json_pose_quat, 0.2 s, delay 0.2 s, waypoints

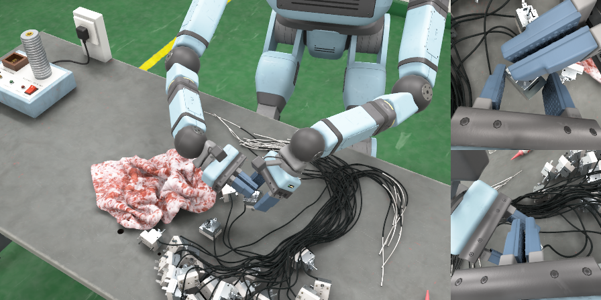R 815 -70 128, 31 87 -38, 90 -40 -19, 5. L 796 -57 86, 38 -57 -73, -81 -59 4, 53. Camera 1585 116 1041, -68 -21 -70, -26 97 -4
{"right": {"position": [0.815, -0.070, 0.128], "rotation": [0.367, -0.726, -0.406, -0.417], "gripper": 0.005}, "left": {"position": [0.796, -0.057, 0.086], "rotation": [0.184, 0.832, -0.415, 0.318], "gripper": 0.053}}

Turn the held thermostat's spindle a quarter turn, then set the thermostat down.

{"right": {"position": [0.816, -0.070, 0.129], "rotation": [0.320, -0.767, -0.340, -0.440], "gripper": 0.000}, "left": {"position": [0.796, -0.057, 0.087], "rotation": [0.186, 0.832, -0.416, 0.315], "gripper": 0.043}}
